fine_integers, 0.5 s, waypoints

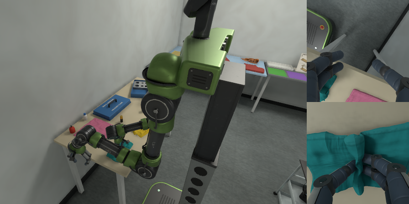R 447 5 19, 0 0 -100, 0 100 0, 2, tips 0 -7 146, 12 13 147, -12 12 147. L 517 284 161, 0 0 -100, 93 37 0, 50, tips 0 34 145, 12 -33 147, -12 -33 147. Base. Camera -83 687 1014, 32 -76 -56, -90 -42 6
44671,492,1885,15,31367,28,169,0,-655,14575,1151,1271,14674,-1152,1177,14662,51747,28418,16126,17635,25991,-38,5033,0,3433,14525,1151,-3310,14670,-1151,-3311,14661,0,0,0

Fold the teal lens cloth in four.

44520,191,3129,152,31469,20,0,0,2433,12529,1152,-1223,13485,-1151,-1250,13412,51765,28430,16120,17635,25991,-40,5068,0,3440,14520,1151,-3412,14671,-1152,-3322,14654,1,-14,1
